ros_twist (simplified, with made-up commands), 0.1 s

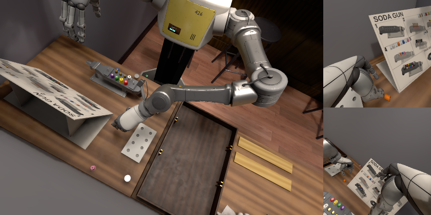R 514 -258 374, 0 0 -100, 100 0 0, 104, tips 9 -10 133, 25 112 135, 7 113 135, -11 113 131. L 665 -92 98, -15 -38 -91, -93 36 1, 17, tips 15 -27 134, 16 -75 136, 7 -47 80, -11 -44 71. Base. Camera 882 40 766, -46 1 -89, -34 92 19

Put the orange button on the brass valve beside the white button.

right_twist: {linear: {x: 0.000, y: 0.000, z: 0.000}, angular: {x: 0.00, y: 0.00, z: 0.00}}
right_gripper: {position: 0.104}
right_thumb: {thumb_x: 0.000, thumb_y: 0.000, thumb_z: 0.000}
right_index: {index_x: 0.000, index_y: 0.000, index_z: 0.000}
right_middle: {middle_x: 0.000, middle_y: 0.000, middle_z: 0.000}
right_ring: {ring_x: 0.000, ring_y: 0.000, ring_z: 0.000}
left_twist: {linear: {x: 0.026, y: 0.007, z: -0.029}, angular: {x: -0.26, y: 0.11, z: -0.60}}
left_gripper: {position: 0.017}
left_thumb: {thumb_x: 0.000, thumb_y: 0.000, thumb_z: 0.000}
left_index: {index_x: 0.000, index_y: 0.000, index_z: 0.000}
left_middle: {middle_x: 0.000, middle_y: 0.000, middle_z: 0.000}
left_ring: {ring_x: 0.000, ring_y: 0.000, ring_z: 0.000}
cmd_vel: {linear: {x: 0.000, y: 0.000}, angular: {z: 0.00}}
